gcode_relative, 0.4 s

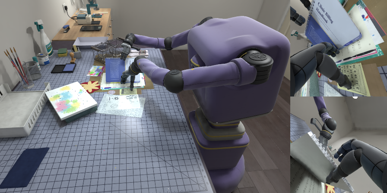R 630 -213 133, 40 63 -67, -3 74 68, 46, tips 17 -8 105, 26 54 107, 7 54 107. L 613 -76 23, 26 22 -94, -48 87 7, 83, tips 17 11 104, 26 -92 107, 7 -92 107. Camera 600 853 646, -8 -79 -61, -100 9 2

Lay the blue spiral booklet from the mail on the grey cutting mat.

T1 G91 G1 X0.0 Y-1.3 Z-0.3 A0.0 B0.0 C0.0 S38.2
T1 M100 (index) 0.0 -6.0 0.0
T1 M100 (middle) 0.0 -6.0 0.0
T2 G91 G1 X-0.2 Y0.8 Z-1.4
